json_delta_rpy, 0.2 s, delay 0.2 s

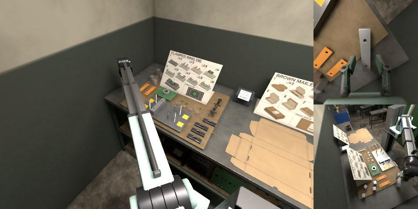R 681 -503 89, 0 0 -100, 66 75 0, 54. Base. Camera 1 102 792, 41 -59 -70, -83 -56 0

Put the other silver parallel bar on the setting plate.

{"arm": {"position": {"x": -0.2, "y": 0.4, "z": -18.2}}}
